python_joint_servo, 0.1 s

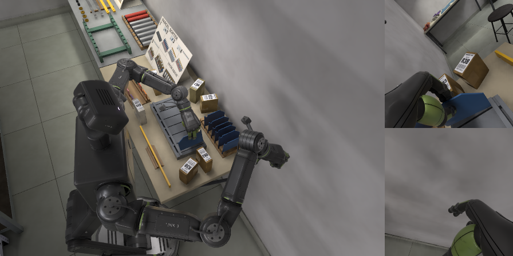R joints 88 24 -60 83 -126 96 -133, 602 -116 376, 0 0 -100, 100 0 0, 96, tips 15 -12 123, 23 106 124, 6 106 125, -10 40 66, -21 39 60. L joints 38 73 -52 119 102 -49 -48, 377 213 144, 9 -12 -99, -24 96 -14, 0, tips 15 -39 124, 24 -53 126, 6 -54 125, -10 -43 56, -22 -42 51. Torso joints 452. Base. Camera 202 -584 1326, 13 58 -81, 98 -21 1
right.servo_j([1.540, 0.426, -1.040, 1.443, -2.202, 1.669, -2.324])
right.gripper.move(0.096)
right.move_thumb(0.015, -0.012, 0.123)
right.move_index(0.023, 0.106, 0.124)
right.move_middle(0.006, 0.106, 0.125)
right.move_ring(-0.010, 0.040, 0.066)
right.move_little(-0.021, 0.039, 0.060)
left.servo_j([0.668, 1.276, -0.913, 2.068, 1.772, -0.849, -0.839])
left.gripper.move(0.000)
left.move_thumb(0.015, -0.039, 0.124)
left.move_index(0.024, -0.053, 0.126)
left.move_middle(0.006, -0.054, 0.125)
left.move_ring(-0.010, -0.043, 0.056)
left.move_little(-0.022, -0.042, 0.051)
torso.move(0.452)
base.move(0.000, 0.000, 0.000)

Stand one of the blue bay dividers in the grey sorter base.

right.move_ring(-0.010, 0.041, 0.066)
right.move_little(-0.021, 0.039, 0.059)
left.servo_j([0.659, 1.275, -0.913, 2.057, 1.774, -0.833, -0.851])
left.move_thumb(0.016, -0.048, 0.121)
left.move_index(0.023, -0.048, 0.124)
left.move_middle(0.006, -0.051, 0.124)
left.move_ring(-0.010, -0.042, 0.056)
left.move_little(-0.021, -0.041, 0.052)
